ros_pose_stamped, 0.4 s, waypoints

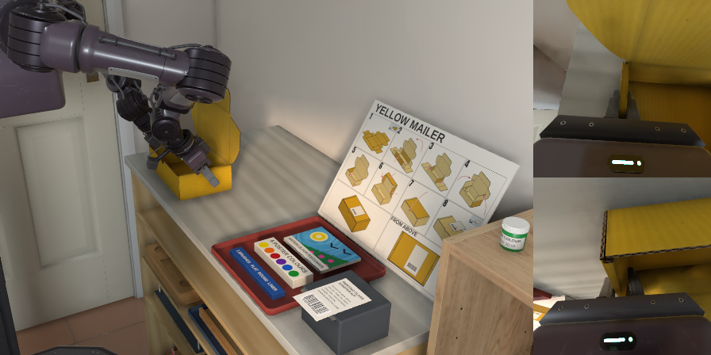R 465 -77 37, 55 1 -84, 3 100 2, 20. L 474 138 28, 63 -1 -77, -2 -100 0, 9. Base. Camera -123 -1415 748, 44 79 -44, 87 -49 0
right_pose: {position: {x: 0.4646, y: -0.0769, z: 0.0370}, orientation: {x: 0.017, y: 0.959, z: 0.008, w: 0.284}}
right_gripper: {position: 0.0200}
left_pose: {position: {x: 0.4741, y: 0.1380, z: 0.0275}, orientation: {x: 0.942, y: -0.009, z: 0.336, w: 0.005}}
left_gripper: {position: 0.0091}
base: {forward: 0.0000, left: 0.0000, turn_left: 0.000}

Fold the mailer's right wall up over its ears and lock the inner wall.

right_pose: {position: {x: 0.4665, y: -0.0787, z: 0.0396}, orientation: {x: 0.017, y: 0.958, z: -0.002, w: 0.285}}
right_gripper: {position: 0.0120}
left_pose: {position: {x: 0.4741, y: 0.1386, z: 0.0209}, orientation: {x: 0.939, y: -0.009, z: 0.344, w: 0.002}}
left_gripper: {position: 0.0067}
base: {forward: 0.0001, left: 0.0001, turn_left: 0.000}
